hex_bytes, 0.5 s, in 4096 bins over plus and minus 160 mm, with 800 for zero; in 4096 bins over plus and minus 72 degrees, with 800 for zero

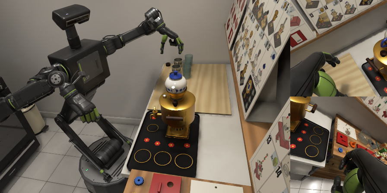R -300 570 690, 0 100 0, 83 0 -55, 8, tips 17 31 106, 18 64 108, 7 43 74, -10 41 66, -22 39 60. L 89 470 1108, -6 97 -24, -97 0 26, 86, tips 15 4 125, 24 -98 125, 6 -98 125, -10 -40 66, -21 -39 60. Base. Camera 827, -7 56 82, 99 12 0

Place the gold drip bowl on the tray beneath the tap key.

8067FB7FC800800800EB980080080080080080080080080080080080080080080038F8EAA987FE8AE7FC18F800800800800800800800800800800800800800800800800800800
